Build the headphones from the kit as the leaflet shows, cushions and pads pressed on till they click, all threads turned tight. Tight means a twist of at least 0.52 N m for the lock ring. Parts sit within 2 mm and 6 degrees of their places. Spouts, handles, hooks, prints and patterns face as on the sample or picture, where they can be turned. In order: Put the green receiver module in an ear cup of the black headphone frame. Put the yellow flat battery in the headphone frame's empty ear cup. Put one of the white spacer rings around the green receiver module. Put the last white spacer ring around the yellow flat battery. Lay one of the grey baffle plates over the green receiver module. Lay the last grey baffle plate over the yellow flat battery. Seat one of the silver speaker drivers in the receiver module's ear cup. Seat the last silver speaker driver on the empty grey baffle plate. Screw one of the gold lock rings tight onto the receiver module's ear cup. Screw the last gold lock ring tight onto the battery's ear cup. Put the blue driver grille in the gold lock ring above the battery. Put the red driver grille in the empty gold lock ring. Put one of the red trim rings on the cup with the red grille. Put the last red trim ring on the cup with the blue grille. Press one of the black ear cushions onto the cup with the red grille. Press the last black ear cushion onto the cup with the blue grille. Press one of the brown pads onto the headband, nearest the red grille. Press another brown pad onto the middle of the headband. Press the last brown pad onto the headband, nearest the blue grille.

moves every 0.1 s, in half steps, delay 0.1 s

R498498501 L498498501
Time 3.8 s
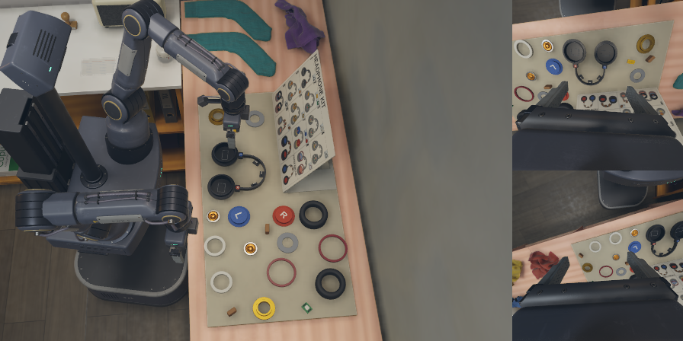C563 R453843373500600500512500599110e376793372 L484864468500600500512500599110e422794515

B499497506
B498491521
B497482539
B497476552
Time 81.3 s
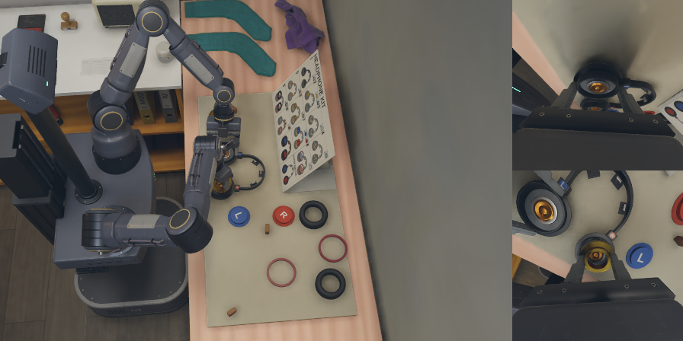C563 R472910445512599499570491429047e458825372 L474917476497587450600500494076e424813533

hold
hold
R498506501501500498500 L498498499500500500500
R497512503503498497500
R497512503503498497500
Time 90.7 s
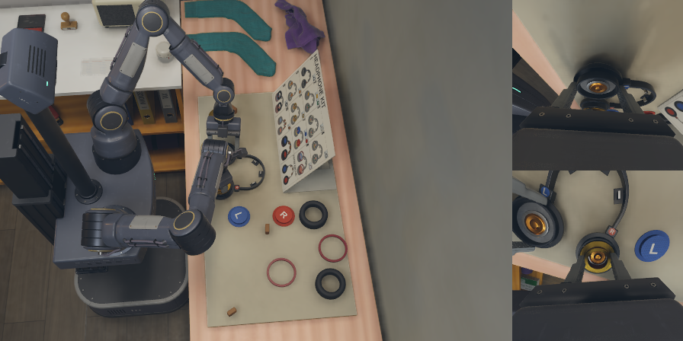C563 R472914445502600501551500414047e460828372 L474917476497587450600500494076e425813532

R498500501500502500500
R500500500500516500500
R500500500500536500500e499498504
R500500500500568500500
R499500498500596500500
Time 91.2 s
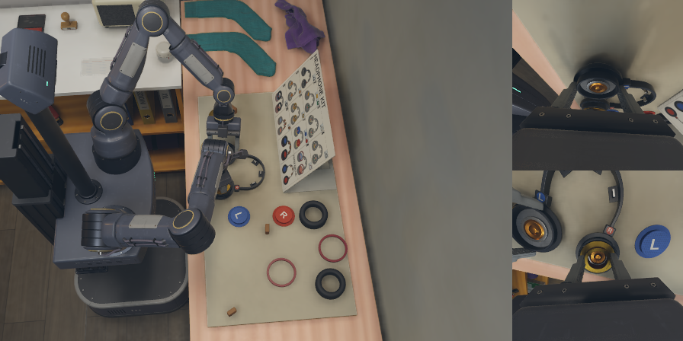C563 R472914445502600501534500406047e459826373 L474917476497587450600500494076e425813532

R499500498500610500500
R498500499500614500500e487476520
R498500499500610500500
R498500499500614500500
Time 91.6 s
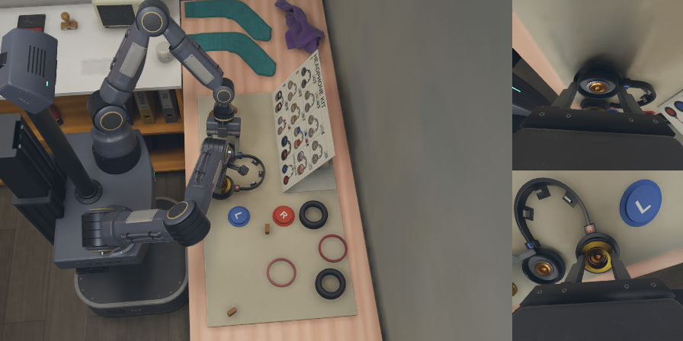C563 R472914445502600499457500410047e456821377 L474917476497587450600500494076e425813532

R498500499500612500500
R498500499500614500500
R498500499500612500500e485482519
R498500499500614500500
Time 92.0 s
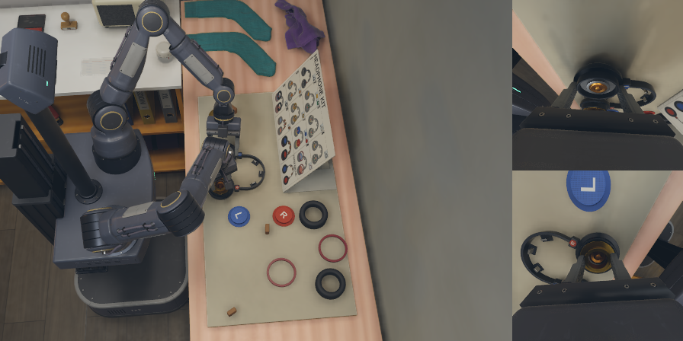C563 R472914445501600498405500470047e452815382 L474917476497587450600500494076e425813532

R498500499500614500500
R498500499500612500500
R498500499500614500500
R498500499500612500500e486486518
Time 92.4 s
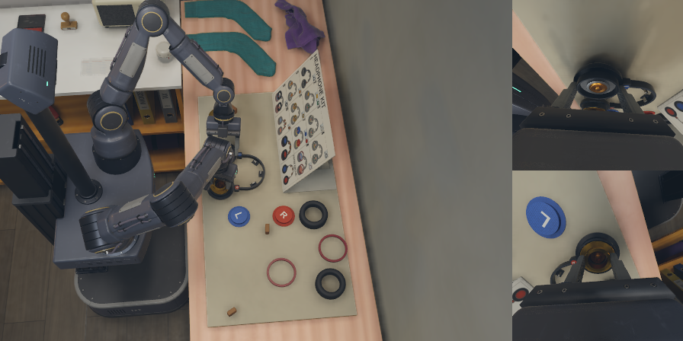C563 R472914445499600499414500551047e448811386 L474917476497587450600500494076e424813532

R498500499500610500500
R498500499500612500500
R498500499501612502500
R498498499501614502500
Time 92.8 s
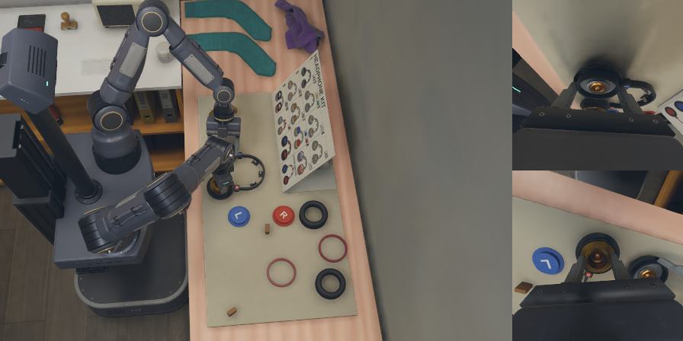C563 R472914445498600500478500598047e444807391 L474917476497587450600500494076e425813532

R498498499500612500500
R498498501500612500500
R498498501500612500500
R498498501500614500500e479488522
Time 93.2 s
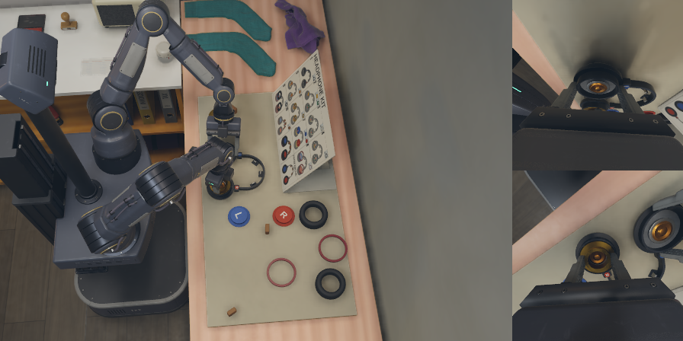C563 R471914445498600501557500582047e439804396 L474917476497587450600500494076e425813533

R498498501500612500500
R500500500500612500500
R500498500500610500500
R500498500500604500500
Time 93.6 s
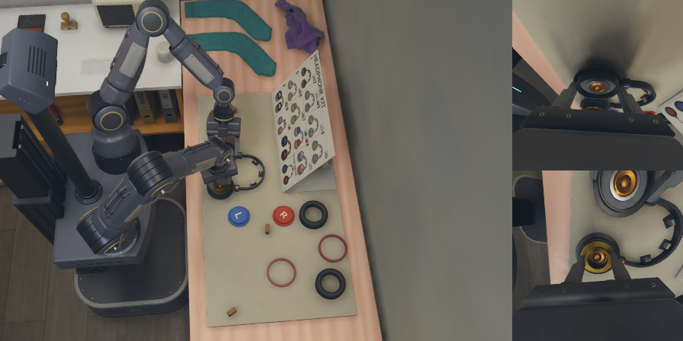C563 R472914445499600502599500513047e434801402 L474917476497587450600500494076e424813532

R498498501500566500500
hold
hold
hold
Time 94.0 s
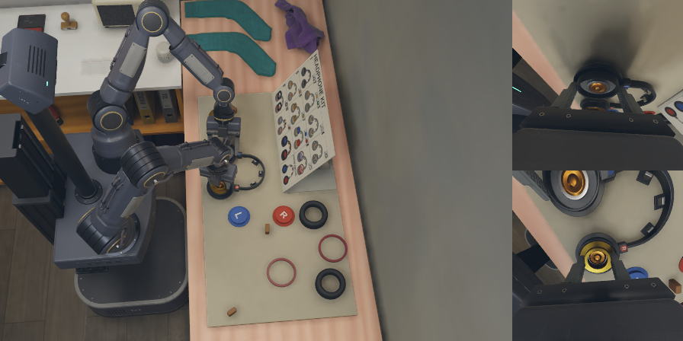C563 R472914446500600502597500474047e432800405 L474917476497587450600500494076e424813533

R499498498500514500500
R499498498500528500500
R498498499500522500500
R498498501
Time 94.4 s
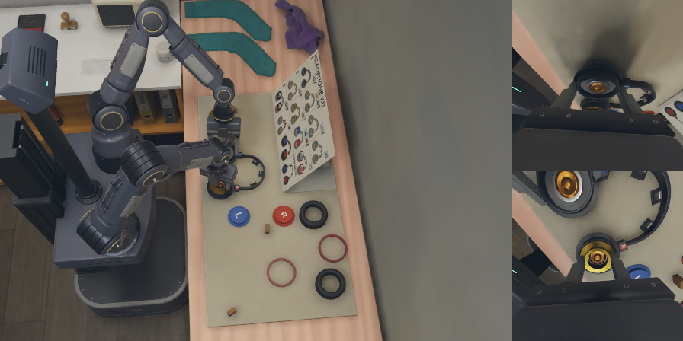C563 R472914445500600502593500462047e431800406 L474917476497587450600500494076e424813532

R500498500500502500500
hold
hold
R498498499500500500511
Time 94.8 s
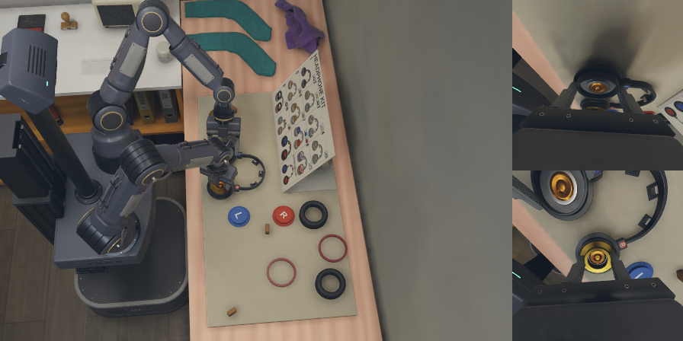C563 R472914446501600502592500460047e431800407 L474917476497587450600500494076e424813532

hold
hold
hold
R499500498500496500500
R499498498500484500500
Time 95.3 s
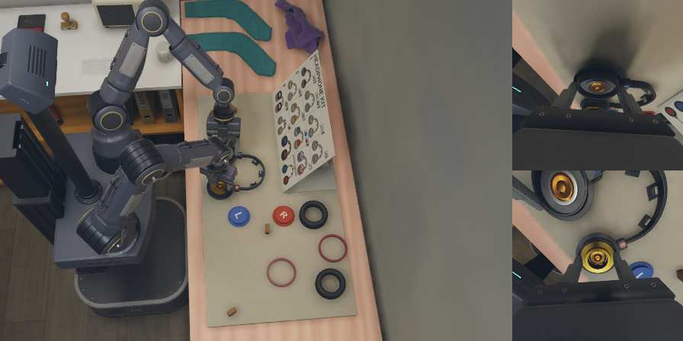C563 R472914446500600502592500461058e431800407 L474917476497587450600500494076e424813532

R498498499500468500500
R498498499500456500500e515504481
R498498499500444500500
R499498498500422500500
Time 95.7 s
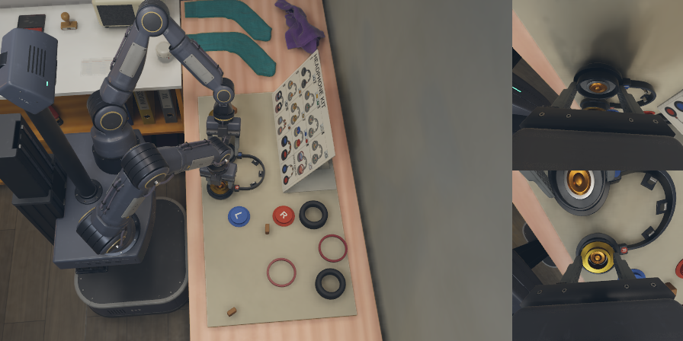C563 R472914446500600502600500491058e433801403 L474917476497587450600500494076e424813532

R498500499500400500500
R498500499500388500500
R497500497500386500500
R497500497500388500500
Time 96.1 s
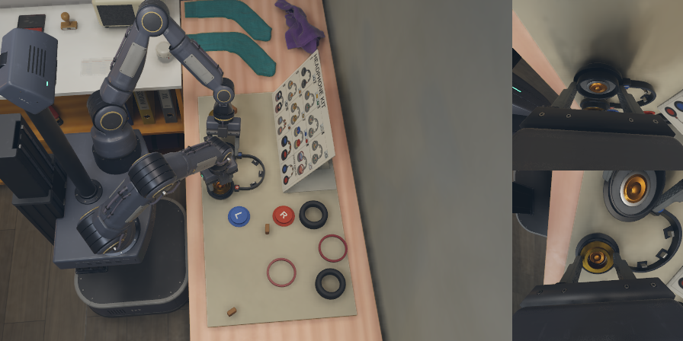C563 R472914446499600501577500564058e438803398 L474917476497587450600500494076e424813532

R498498499500386500500e529518469
R498498499500384500500
R499500498500392500500
R498500499500410500500
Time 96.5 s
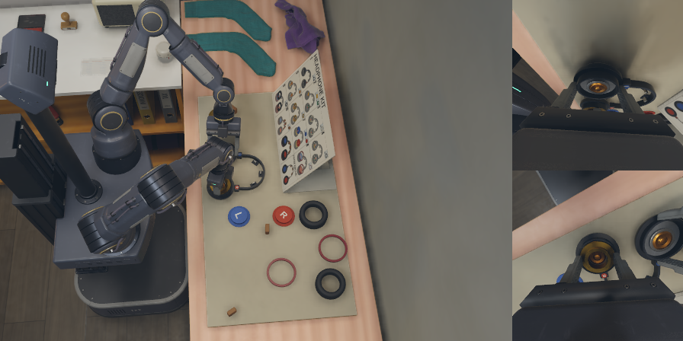C563 R471914445498600500505500600058e443807392 L474917476497587450600500494076e424813532

R498498499500436500497
R498498499500464500496
R499500498500488500500
R499500498500498500497
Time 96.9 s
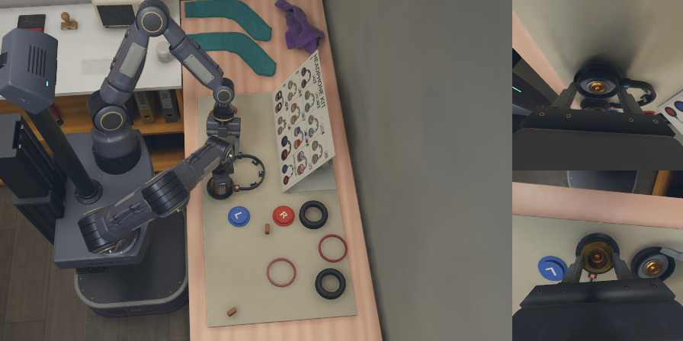C563 R471914445498600499474500597054e445808390 L474917476497587450600500494076e424813532

hold
R498498499500502500497
hold
R498498499500500500497
